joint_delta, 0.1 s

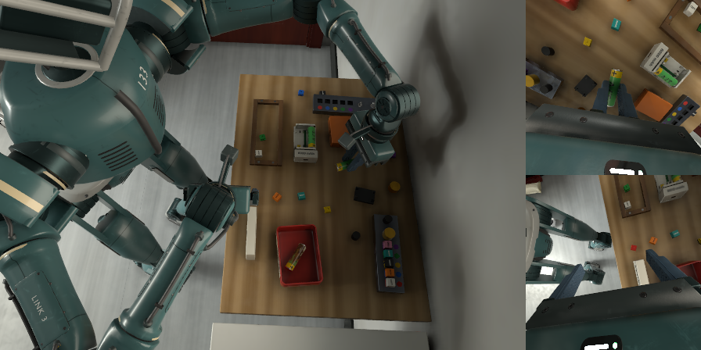R joints 81 33 -73 121 104 -78 152, 312 1 122, -20 46 -87, 91 42 1, 110. L joints 99 40 -100 78 110 -89 83, 517 212 86, -15 -15 -98, -71 71 0, 17. Torso joints 306. Base. Camera 513 -245 841, -19 40 -90, 89 46 2

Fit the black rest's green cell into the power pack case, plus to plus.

R500500500500499500501500 L516601496647489548736483 B500500500
